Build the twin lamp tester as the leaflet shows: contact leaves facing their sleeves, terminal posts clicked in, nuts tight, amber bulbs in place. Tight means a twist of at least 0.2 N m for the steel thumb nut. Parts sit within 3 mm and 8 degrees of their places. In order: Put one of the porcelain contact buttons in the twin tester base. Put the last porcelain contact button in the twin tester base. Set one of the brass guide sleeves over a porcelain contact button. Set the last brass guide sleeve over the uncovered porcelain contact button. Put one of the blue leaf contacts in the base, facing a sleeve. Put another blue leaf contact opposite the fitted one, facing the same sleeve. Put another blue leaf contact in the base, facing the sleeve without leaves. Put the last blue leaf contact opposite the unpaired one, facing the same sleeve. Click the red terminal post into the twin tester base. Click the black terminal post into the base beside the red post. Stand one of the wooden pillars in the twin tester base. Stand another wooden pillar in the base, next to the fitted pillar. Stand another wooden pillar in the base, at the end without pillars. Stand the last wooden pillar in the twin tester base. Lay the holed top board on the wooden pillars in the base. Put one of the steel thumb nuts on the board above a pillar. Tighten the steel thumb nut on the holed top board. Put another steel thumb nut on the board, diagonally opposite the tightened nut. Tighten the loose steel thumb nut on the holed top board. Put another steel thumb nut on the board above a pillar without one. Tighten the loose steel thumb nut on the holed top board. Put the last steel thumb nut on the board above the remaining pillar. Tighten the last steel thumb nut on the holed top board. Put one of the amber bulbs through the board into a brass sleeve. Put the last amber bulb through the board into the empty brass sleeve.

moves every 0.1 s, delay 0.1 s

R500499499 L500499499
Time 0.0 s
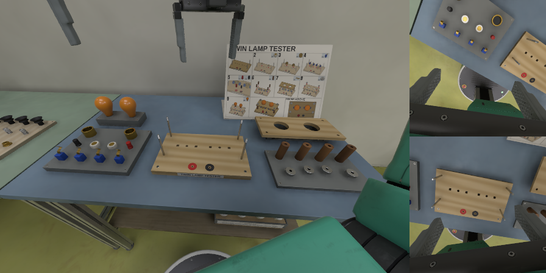C540 R501516342499600500595501530110e586480307 L428507318500600501595500530110e386477239 E483540

R500498499 L500498499
R500494499e499495501 L500494499e500495502
R501488499e500489501 L501488499e500489502
R501483498e500483501 L501483499e500483501
R501479498e499481501 L501479498e500480502
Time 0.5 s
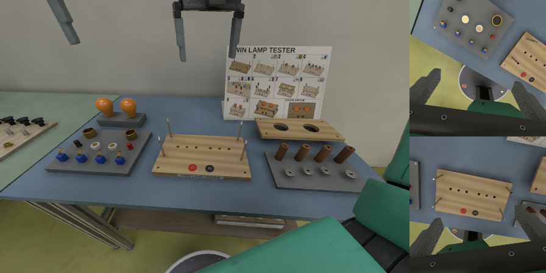C540 R501516342499600500595501530110e586479306 L428507318500600500595500530110e386476239 E483540

R500474499e498479501 L500474499e501478502
R500473499e498478501 L500473499e501478502
R500474499e498478501 L500474499e501478502
R500477499e499479501 L501477499e500479502
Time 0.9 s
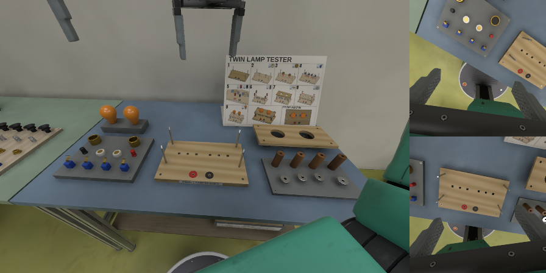C540 R501515342499600500595501530110e585480306 L428505318500600501595500530110e386477239 E483540

R500478499e499479502 L501478499e500479502
R501478499e499479502 L500477499e500478502
R501477499e499478501 L500477499e500478502
R501478499e499478501 L501478498e500478501
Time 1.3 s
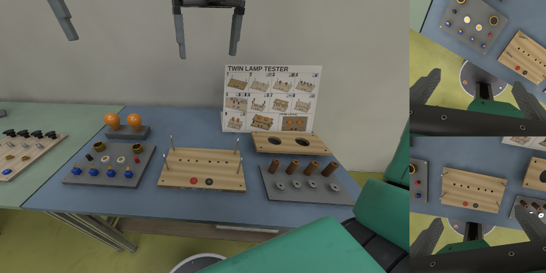C540 R501515342499600500595501530110e585480306 L428505318500600500595500530110e386477239 E483540

R500477499e499478501 L501478498e500478502
R500477499e499479502 L500477499e500478502
R500477499e498478502 L500477499e500478502
R500477499e499478501 L500477499e500478502
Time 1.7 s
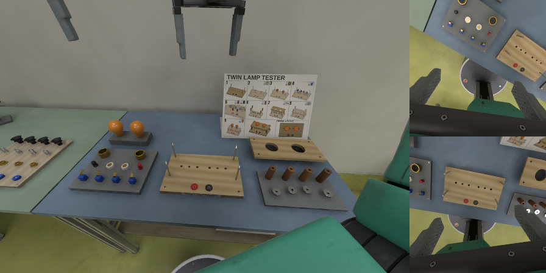C540 R501515342499600500595501530110e585478306 L428505318500600501595500530110e386476239 E483540

R501478499e499478501 L500478499e500479502
R501477499e499479501 L500477499e500479502
R501477499e499479502 L501477499e501479502
R500477499e499479502 L501477499e501479502
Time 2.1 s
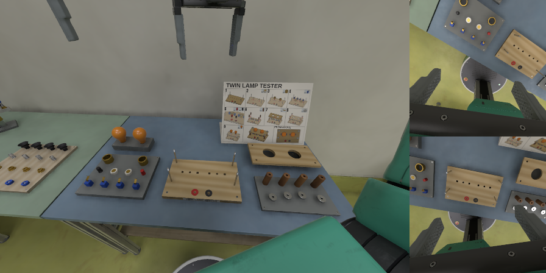C540 R501515342499600500595501530110e585480306 L428505318500600500595500530110e386477239 E483540

R500479499e499479502 L501478498e500479502
R500479499e499479501 L500478498e500479501
R500480498e499479501 L500480499e500479501
R500483498e500480502 L500484499e499480501
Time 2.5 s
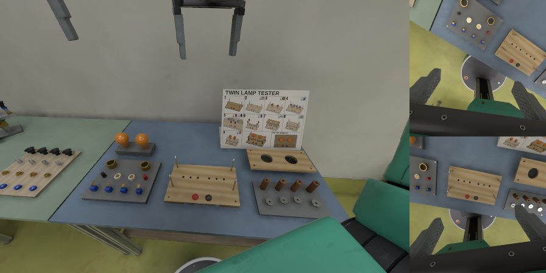C540 R501515342499600500595501530110e585479306 L428505318500600501595500530110e386476239 E483540

R501489499e500486502 L501490499e498486502
hold
hold
L500498499
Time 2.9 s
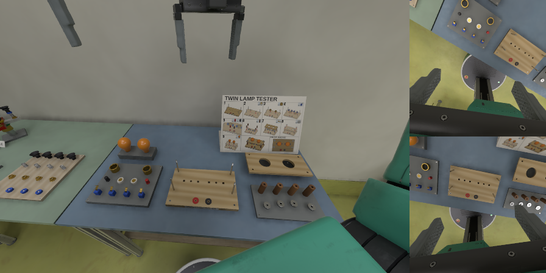C540 R501517342499600500595501530110e586480306 L428507318500600500595500530110e385477239 E483540

R500498498
hold
B500500499
B498502491
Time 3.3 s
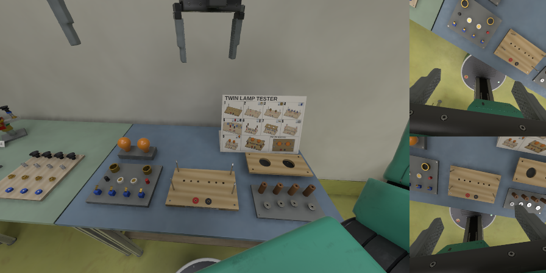C540 R501516342499600500595501530110e586480306 L428507318500600500595500530110e386477239 E483540

B494507476
B490512459
B487515445
B485518435
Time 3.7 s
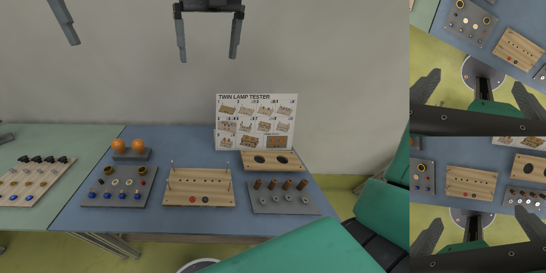C541 R501516342499600500595501530110e587480303 L428507317500600500595500530110e386477240 E483540

B483520430
B483520430
B485518436
B488515446
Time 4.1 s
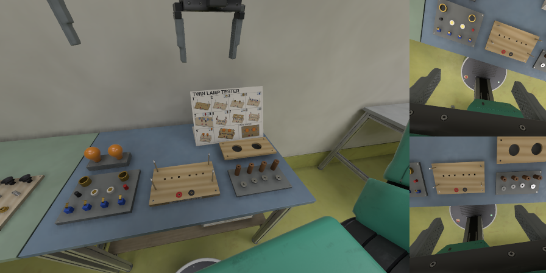C540 R501516342499600500595501530110e586480306 L428507318500600500595500530110e385477239 E483540

B491511460
B495506478
hold
hold
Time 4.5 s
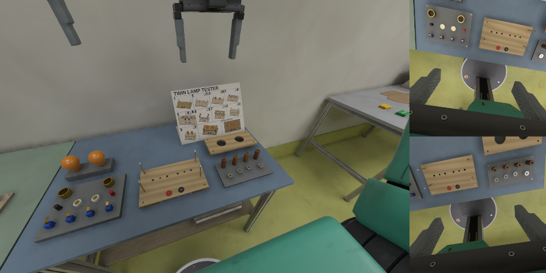C540 R501516342499600500595501530110e586480307 L428507318500600500595500530110e386477239 E483540

hold
hold
hold
hold
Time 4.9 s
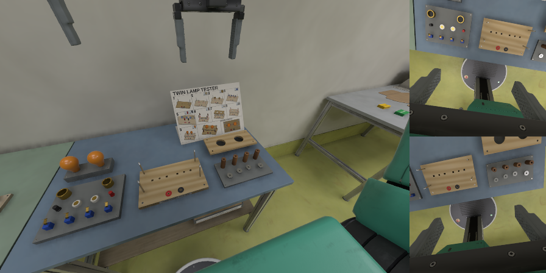C540 R501516342499600500595501530110e586480306 L428507318500600500595500530110e386477239 E483540

hold
hold
E508501
E530503
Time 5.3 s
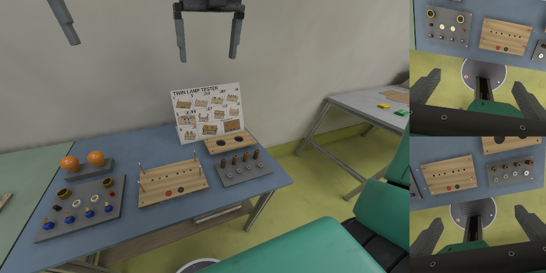C540 R501516342499600500595501530110e586480306 L428507318500600500595500530110e386477239 E483540

E556505
E570506
E561506
hold
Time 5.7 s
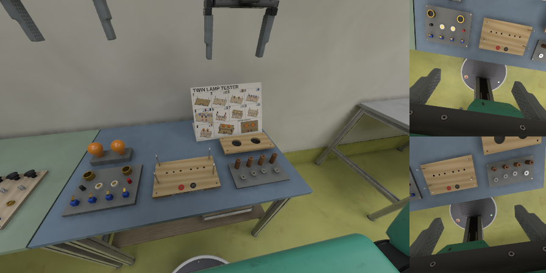C541 R521516340499600500599501513110e598480290 L444506329500600500599500513110e389477258 E492541

hold
hold
hold
hold
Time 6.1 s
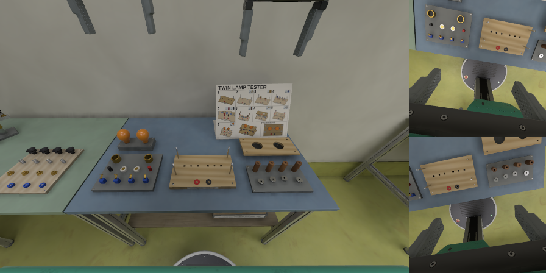C542 R535516336499600500600501500110e605479277 L458506335500600500600500500110e394477273 E500542

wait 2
R507503499500500500494 L496506499500500500494
R516509499500501500487 L492516500500500500488
R525522500 L488532501
R531534500500501500493e528516496 L486545502500500500482e473523512
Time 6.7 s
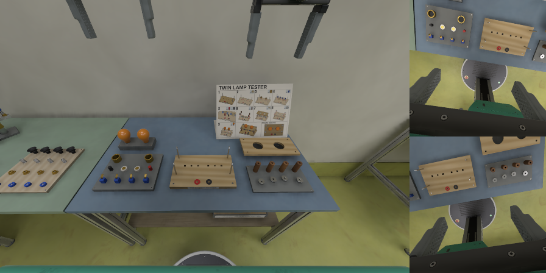C542 R539519337499600500600501499097e610482276 L456511336500600500600500500110e389479274 E500542

R534542501e534525500 L484553502e471526513
R534542501500501500493e537532504 L484554502500500500493e475524509
R535543500e535533503 L484554501e478521506
R536543499500501500493e531528497 L484554501500500500493e478525509
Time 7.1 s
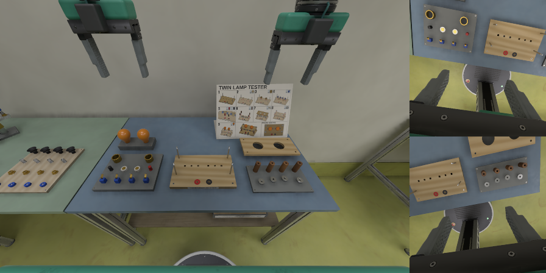C542 R553536337499600500600501498083e625494276 L449533337500600500600500500085e378489277 E500542

R535543499e528526494 L484553501
R534543500500500499493e527529495 L483554502500500500494
R534543501500501499500e529538499 L483554502
R534542501500501500493 L484554502500500500493e482529510
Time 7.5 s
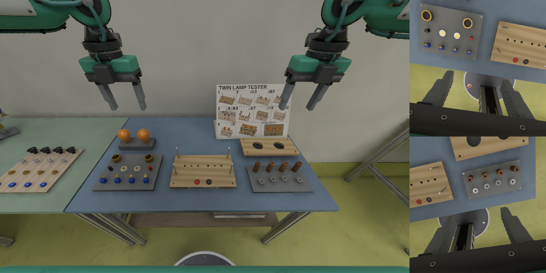C542 R568554338500600500600500497069e637507274 L442556338500600500600500500072e370499280 E500542

R535543500500501500500 L485553502e481533511
R535542500500501500493e523535491 L484553502500500500494e481539513
R534542500e521537492 L483553502
R534543501500501499492e520540492 L483554502500500500493e485535509
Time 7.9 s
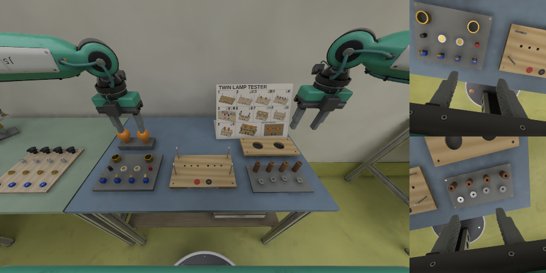C542 R582573339499600500600501495055e647522270 L436579340500600500600500500059e362514284 E500542

R534543500 L484554502e486534507
R534543500501501499494e515535488 L484554502501501500495e486539507
R533541500501501500500 L484553502
R531541500500501500497 L485551502500500500497
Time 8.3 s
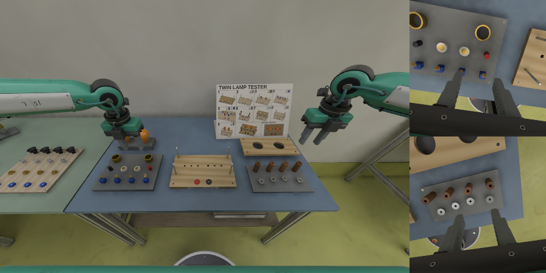C542 R595589339500600500600500495041e653534266 L430599341500600500600500499047e357525286 E500542

R523533500 L490541501e495525505
R513524500 L494528500e496522504
R505512499 L497514500e497514502
hold
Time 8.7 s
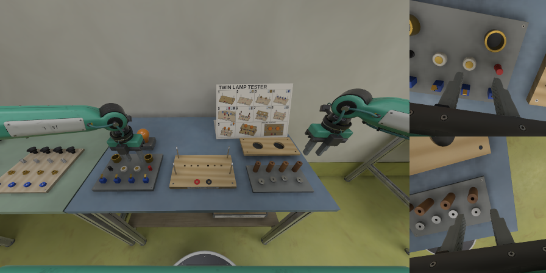C542 R605603340500600500600500494038e656542262 L425616342500600500600500499044e355536288 E500542

R499499499
hold
hold
hold
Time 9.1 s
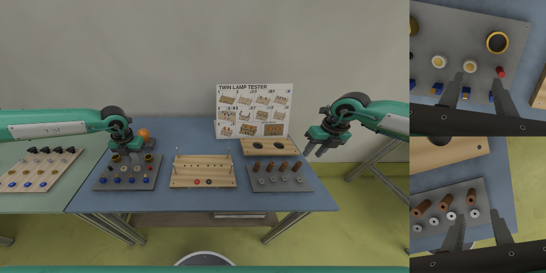C542 R605604340500600500600500494038e656542262 L425618342500600500600500499044e354537288 E500542

hold
R499498498 L499499498
hold
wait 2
L493503500501499499500
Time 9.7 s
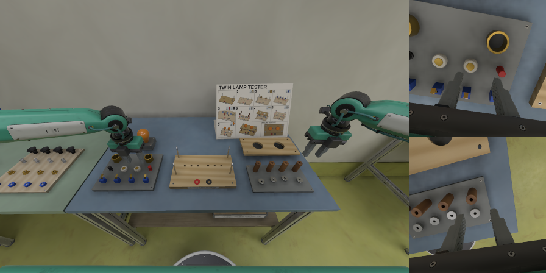C542 R605604339500600500600500494038e656542261 L425618342500600500600500499044e354537288 E500542

L487509500
L489521499500499500500
L495531499
L500530499
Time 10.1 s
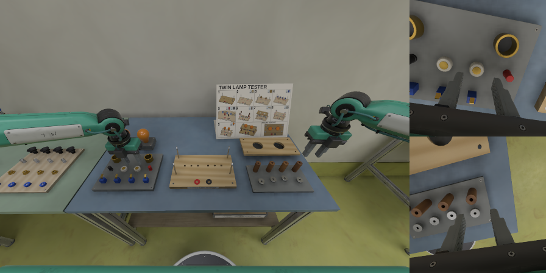C542 R605604339500600500600500494038e656542262 L422622342500600500600500500044e353540286 E500542

L500521499
L500510499
hold
hold
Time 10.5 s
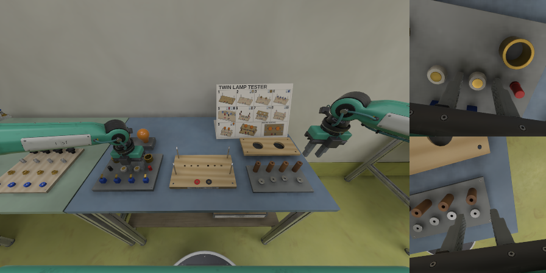C542 R605604339500600500600500494038e656542261 L422632342500600500600500501044e353543288 E500542

L500499499500500500475
hold
hold
hold
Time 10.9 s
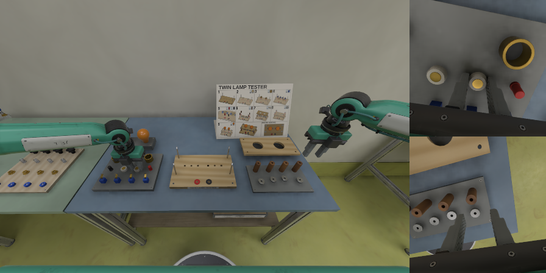C542 R605604339500600500600500494038e656542261 L422632342500600500600500501027e353543288 E500542

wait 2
L500490499500500500490e500494499
L501479499e499491497
L510468500e503486501
R500499499 L521466500500500500500e511483510
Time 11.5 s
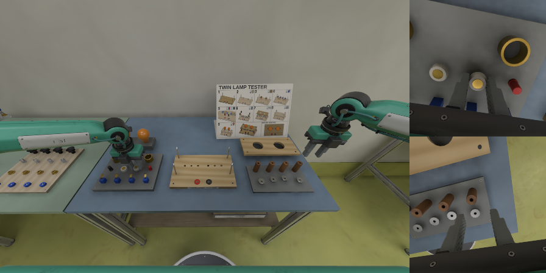C542 R605604339500600500600500494038e656542261 L422626342500600500600500501026e354540287 E500542

L536476503
L548490504
L554499504
L554500504e539492539
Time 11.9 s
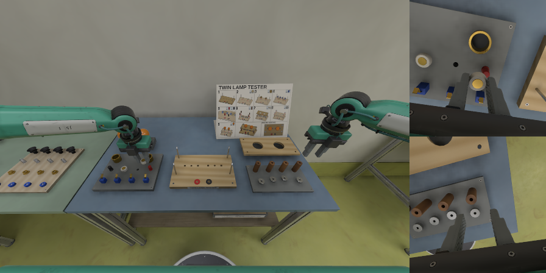C542 R605604339500600500600500494038e656542262 L435618343500600500600500501026e361536296 E500542

L553501503e540492536
L553500503e542495534
L554501504e545498533
L553502504e546500530
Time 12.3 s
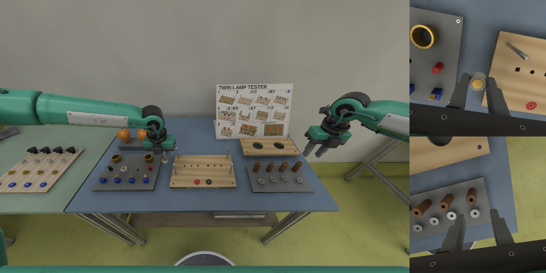C542 R605604339500600500600500494038e656542261 L461619345500600500600500501026e382532314 E500542

L551505504e545503527
L546509503e541507523
L530515501e528510516
L512518500e515511509
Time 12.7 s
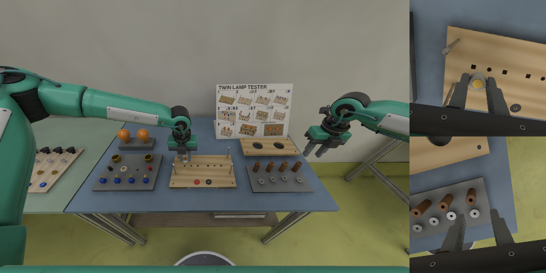C542 R605604339500600500600500494038e656542261 L481622347500600500600500501026e399534324 E500542

L501513499
hold
hold
hold
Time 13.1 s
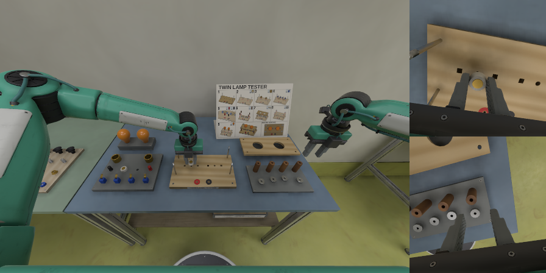C542 R605604339500600500600500494038e656542261 L483626347500600500600500501026e400536325 E500542

L499502500
L499506501
L499508500
L499508499
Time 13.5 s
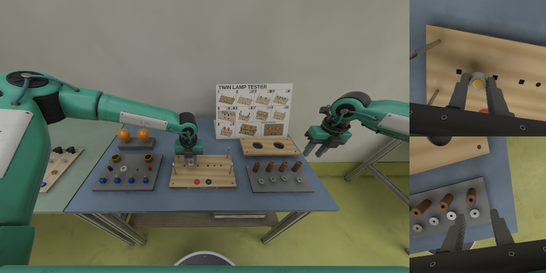C542 R605604339500600500600500494038e656542261 L483628348500600500600500501026e400537325 E500542

L499508499
L499510499
L499507500
hold
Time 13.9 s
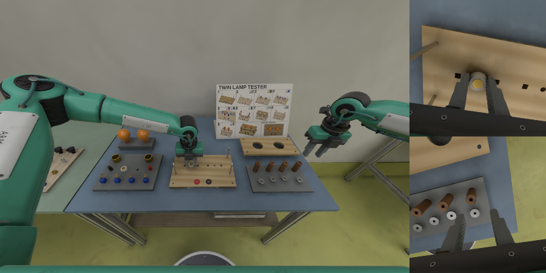C542 R605604339500600500600500494038e656542261 L483631348500600500600500501026e401539326 E500542

hold
L499500499501500500514
hold
hold
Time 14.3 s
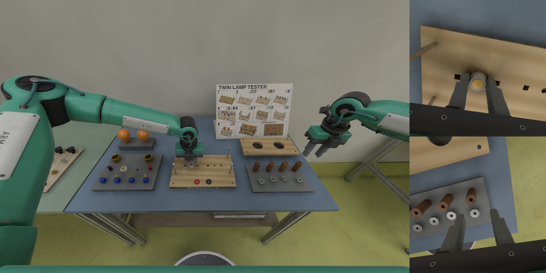C542 R605604339500600500600500494038e656542261 L483632348500600500600500501032e401539326 E500542

hold
L499494499
L499484499
L491475499
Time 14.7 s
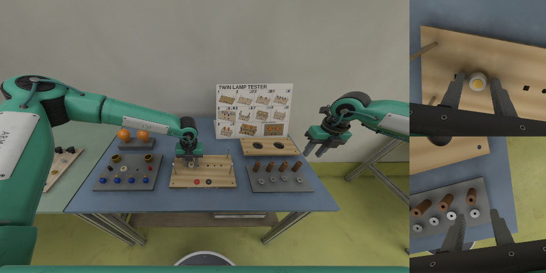C542 R605604339500600500600500494038e656542261 L483631348500600501600500500040e400539325 E500542

L477469498
L462474496e465487480
L451486495e459493476
L446497495e457500474
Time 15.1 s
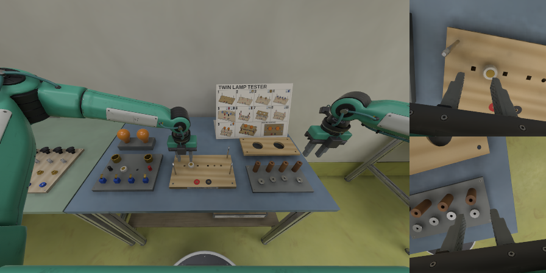C542 R605604339500600500600500494038e656542261 L472620347500600501600500500040e387533317 E500542

L445500495e456504471
L446499496e458504469
L446499495e460506467
L445500495e462507465
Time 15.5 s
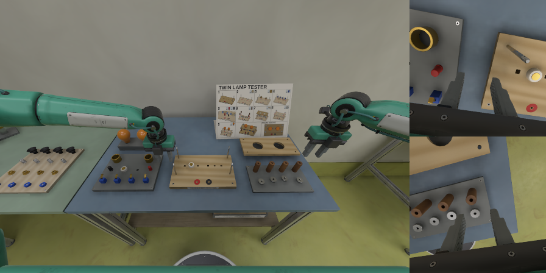C542 R605604339500600500600500494038e656542261 L449620345500600501600500500040e369534304 E500542

L445499495e465508464
L445499495500500500503e467509462
L446499495e470511462
L446501495e474512463
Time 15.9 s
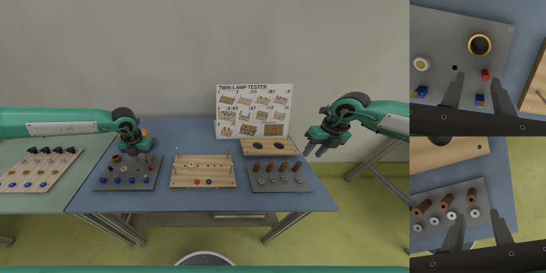C542 R605604339500600500600500494038e656542261 L430620344501600501600499500041e357537292 E500542

L448504495e477513464
L459510496e483516473
L475515498e492514488
L490514499
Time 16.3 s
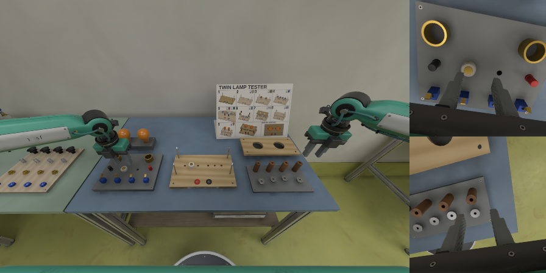C542 R605604339500600500600500494038e656542262 L409622342501600501600499500043e347543276 E500542

hold
L500501499
hold
hold
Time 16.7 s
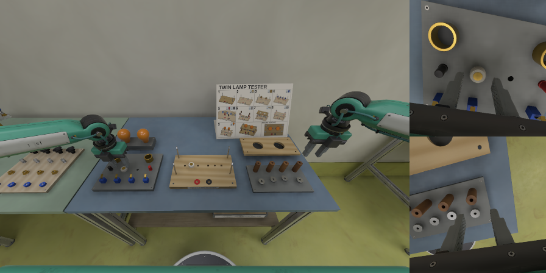C542 R605604339500600500600500494038e656542262 L406626342500600501600500500043e346545275 E500542

L501506499
L501512499
L500514499499500500500
L500512499e502507506
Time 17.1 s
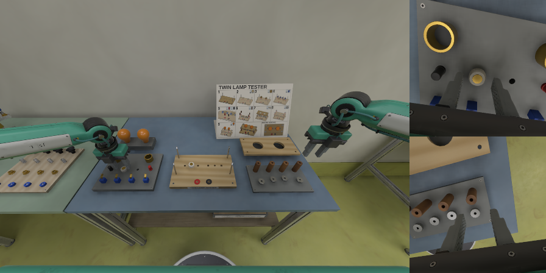C542 R605604339500600500600500494038e656542262 L407629342500600501600500500043e346545276 E500542

L500507499e501507504
hold
hold
L500499499501500500476
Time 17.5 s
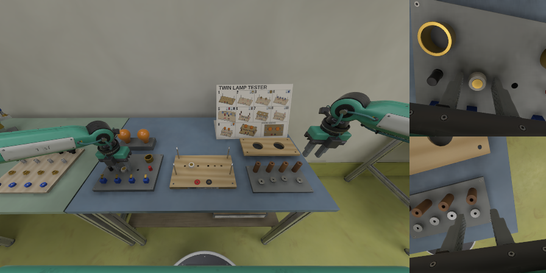C542 R605605339500600500600500494038e656542262 L407632342500600500600500500043e347548277 E500542

hold
hold
hold
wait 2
L500489499500500500490
